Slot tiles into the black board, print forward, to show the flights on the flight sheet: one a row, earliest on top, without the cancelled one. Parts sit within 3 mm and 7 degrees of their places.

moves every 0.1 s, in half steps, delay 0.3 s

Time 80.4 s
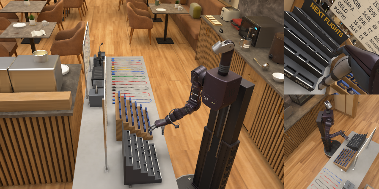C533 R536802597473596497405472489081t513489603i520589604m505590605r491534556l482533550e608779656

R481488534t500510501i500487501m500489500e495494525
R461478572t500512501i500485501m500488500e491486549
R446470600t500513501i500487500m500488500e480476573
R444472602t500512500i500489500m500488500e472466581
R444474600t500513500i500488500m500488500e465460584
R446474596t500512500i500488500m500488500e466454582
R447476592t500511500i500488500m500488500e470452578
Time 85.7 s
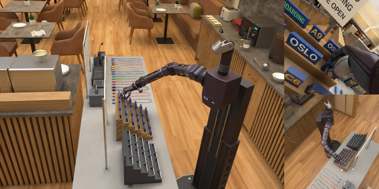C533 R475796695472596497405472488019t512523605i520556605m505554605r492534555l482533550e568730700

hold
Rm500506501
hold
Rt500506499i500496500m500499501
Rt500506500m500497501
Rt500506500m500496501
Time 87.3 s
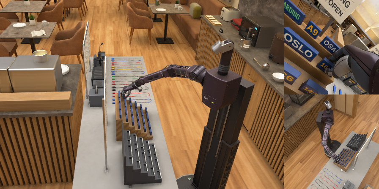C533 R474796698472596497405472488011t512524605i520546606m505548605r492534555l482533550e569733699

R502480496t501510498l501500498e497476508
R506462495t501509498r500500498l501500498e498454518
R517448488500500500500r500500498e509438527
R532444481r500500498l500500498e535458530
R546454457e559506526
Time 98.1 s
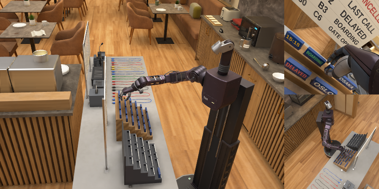C533 R473777668473596496404473488020t513523604i520556606m505555606r492534555l483533550e569740696

R484546580500502502500
R493550547
R500548516
R502538502
R504524498
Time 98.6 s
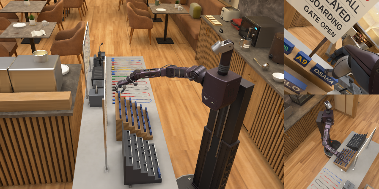C533 R464780691473596496405473489020t513523604i520556606m505555606r492534555l483533550e564735696

hold
hold
hold
hold
hold
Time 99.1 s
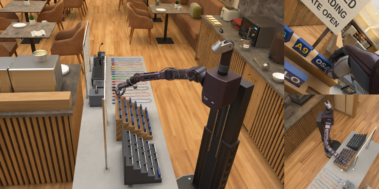C533 R464787693473596496405472489020t513523604i520556606m505555606r492534555l483533550e563738694

R504498496
R503496494
hold
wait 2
Rt500505500i500494500m500494500
hold
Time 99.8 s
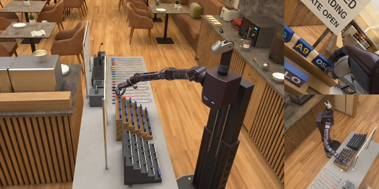C533 R464787692473596496405472489020t513523604i520556606m505555606r492534555l483533550e564738694

Ri500494500m500494500
Rt500504500i500494499m500494499
Rt500499500i500494500m500498499
Rt500503499i499498499m500498499
Rt501509497i499498498m500497498r500500499l500500499
Rt501512496i499498498m500496498r500500497l500500498
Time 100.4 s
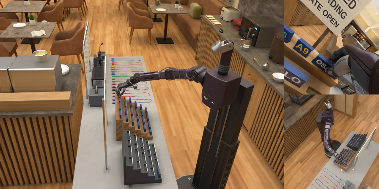C533 R464787692473596496405472489010t513526605i520549606m505549606r492534555l483533550e564738694

R502496498t501510497i499497499
R502480498i499495499l501500498
R504462496r500500498l501500498
R519446492r500500498
R538442480
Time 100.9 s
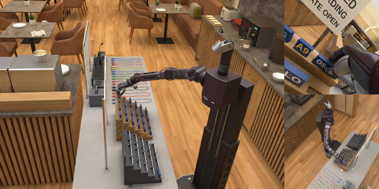C533 R464787692473596496405472489008t513528604i520549605m505549605r492533553l482533548e564737694

R557456452r500500498l500500498
R568476422
R570502402
R565522393498500498500r500501498l500501498
R561534389
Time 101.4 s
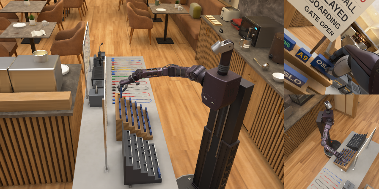C533 R472776687472596497405472489008t513528604i520548606m505548605r492533550l482533545e573735701

R557536389
R559536389498500498500
R559536389
R559536389498498498500r500501499l500501499e519558456
R559534389498498498500e517556452
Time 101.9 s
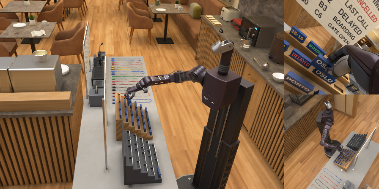C533 R486782663473596496404473489008t513528604i520548606m505548605r492534548l482534543e582751695

R559534391e518556446
R559534391498500498500e521558435
R559536389498500498500r499501500e525556429
R559536389
R559536391498498498500
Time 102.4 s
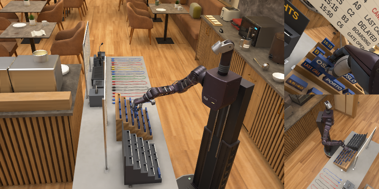C533 R500790637474596495404474490008t513528604i520548606m505548605r492535547l482535542e587765682

R559536391
R559536391498500498500
R559536391498500498500
R561536389e532526420
R559534391498498498500e513516436
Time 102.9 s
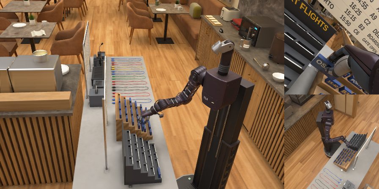C533 R514799611475597493404474490008t513528604i520548606m505548605r491536547l482535542e595777662

R559534391498500498500e513512436
R557536393498500498500e521510427
R559536391498500498500e532508418
R557538391e530504418
R549546394498500498500e509500429
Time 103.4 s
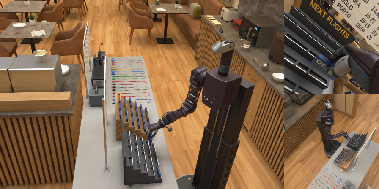C533 R528807586476597492404476490008t513528604i520548606m505548605r491536547l482535542e601782644

R534556406e486498441
R517558432e470498461
R504552457e465498477
R500534480e475498491
Re488498499
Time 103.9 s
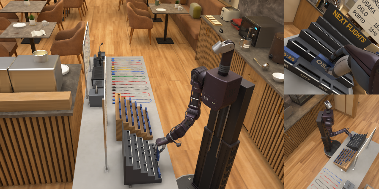C533 R539818561477597491403476491008t513528604i520548606m505548605r491536547l482535542e602782628

R502502500
hold
hold
hold
R500500500
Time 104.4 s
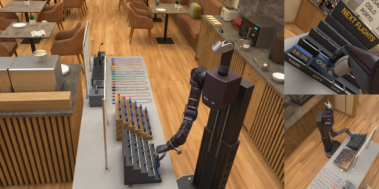C533 R539824558477597491403477491008t513528604i520548606m505548605r491536547l482535542e598781627

R498502500500500502500
hold
R500500500
hold
hold
hold
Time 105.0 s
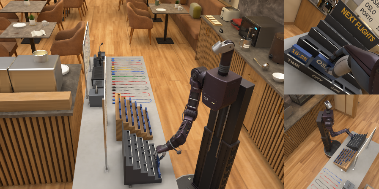C533 R539824558477597491403476491008t513528604i520548606m505548605r491536547l482535542e598781627

R498506500500498500500
R496510500498498498500
R496512502498498498500
R498512504e485500510
R500512504e481500512
R500512502e481498508
R502516496508500501500e487498491
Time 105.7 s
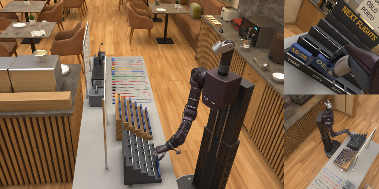C533 R538827558478597489403477490008t513528604i520548606m505548605r491536547l482535542e597781628

R501520492514500503500t500507498i500497498m500497499
R501514492512500503500t500502500i500499500m500499500
Rt500499500i500501500m500501500
R502500500502500500500t500497500i500503500m500503500
R502500500t500495500i500505500m500505500
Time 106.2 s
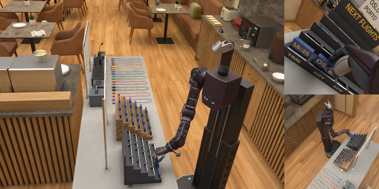C533 R538830558476597495404476488009t513527604i520549605m506549605r491536547l482535542e594781626

hold
Rt500499500i500505500m500504500r500500501l500499502
Ri500503500r501497503
Rr500498505l501498505
Rr500499503l500500503
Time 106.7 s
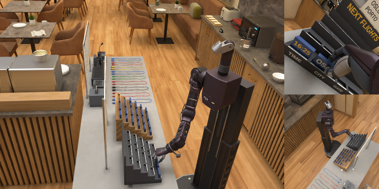C533 R538831558476597496404476488019t513522604i520554606m506554606r491536547l482535543e594781626

Rr500500502l500499502
Rr500500502l500500501
Rl500500501
Rr500500502l500500501
R500488500r500500502l500500501
R500466500l500500501
R505450508l501500501
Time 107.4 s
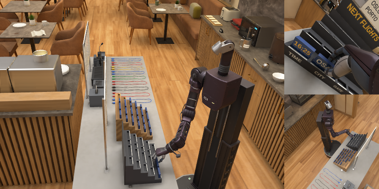C533 R538831558476597496404476488020t513523604i520556606m506555605r492533553l482533548e594781626

R514446521r500500501l501500501
R517456548
R511472583l500500501
R500486611
R489494624
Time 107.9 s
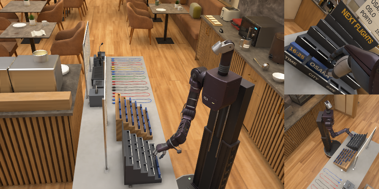C533 R540821562477597496404476488020t513523604i520556606m506555605r492533555l482533549e596782631

R481494627500502504500e521484606
R479496625
R479496623
R479496623502500504500
R477494625
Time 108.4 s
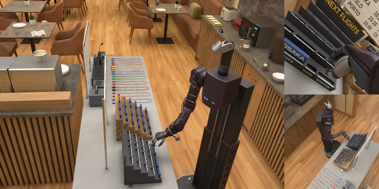C533 R537818591475597496404475489020t513523604i520556606m506555605r492533555l482533550e600779657

R479494625500500504500e497442605
R479504621e496438595
R476524615e498442579
R480542595e503462548
R489552564e508486517
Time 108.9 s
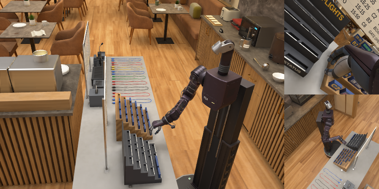C533 R532817620473596496404473488020t513523604i520556606m506555605r492533555l482533550e600767682

R495552531e510504495
R499546510e508514483
R500532500e506514483
Re503508490
R500506498
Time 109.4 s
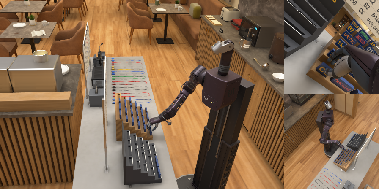C533 R529828635473596496405473488020t513523604i520556606m506555605r492533555l482533550e602763687

hold
hold
Rt500504500i500494500m500494500
hold
Rt500504500i500494500m500494500
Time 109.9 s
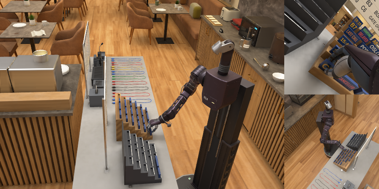C533 R529831635473596496404473488020t513523604i520556606m506555605r492533555l482533550e602764685

Rt499504500i499494499m500494499
Rt499499500i500494500m500496500
Rt500502499i499498499m500498499
Rt501507498i499498499m499498499r500500499l500500499
Rt501512497i499498499m499497498r500500497l500500498
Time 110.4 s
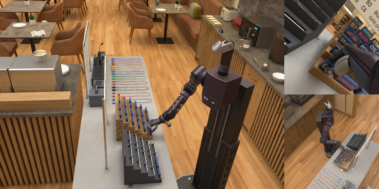C533 R529831635473596496404473489010t513526605i520549606m506548606r492533555l482533550e602764685

R500496498t501511497i499497499l501500498
R500482498i499495499m500495498l501500498
R502464498i499495498r500500498l501501498
R513446493r500500498l500500498
R528436481r500500498l500500498e505480524
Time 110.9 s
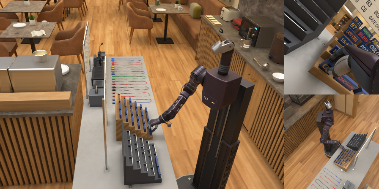C533 R529830635473596496404473489008t513528604i520549606m505549606r492533553l482533548e602764686

R537438446e506502499
R537450412r500500498l500500498e503530468
R525474391496500498500e502550439
R514494388492500497500e498554428
R509508390487500493500r500501498l500501499e496550422
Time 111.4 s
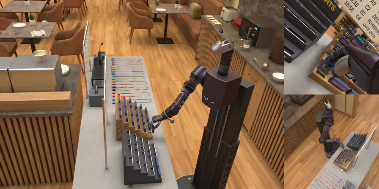C533 R535816627473596496404473489008t513528604i520548605m506548606r492533550l482534545e603763687

R509510390485500494500e496546420
R509510392485500494500e497540418
R509510390485500496500e497538414
R502518389e492534408
R497526394r500501499l500501499
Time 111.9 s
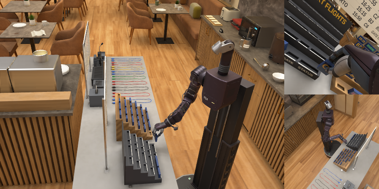C533 R538817601477596488403476491008t513528604i520548605m506548606r492534548l482535543e603775668

R491534418
R491536449e479508454
R494526477e480502482
Ri500496499r499501500
R500502498
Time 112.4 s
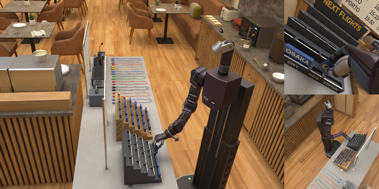C533 R537823579478596484403477492008t513528604i520548605m506548606r492535547l482536542e600781649

hold
R502500498
hold
hold
R498504500500498500500
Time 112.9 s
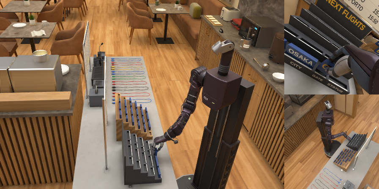C533 R536825578478596484403476492008t513528604i520548606m506548606r491536547l481536542e599781648

R496510500
R496512500500498500500
R498512502
R500512504
R500514502502500502500
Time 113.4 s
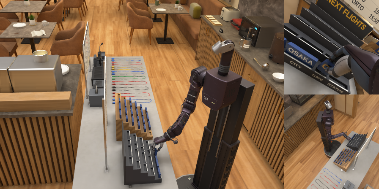C533 R536826579478596483403476491008t513528604i520548606m506548606r491536547l481536542e598781649

R501516492514498503500e488502483
R502518484528498503500t500507498i499497499m499496498e471502469
R502512484526500503500t500502500i500499500m500499500e471500471
R501506492t500499500i500501500m500501500
Rt500497500i500503500m500503500
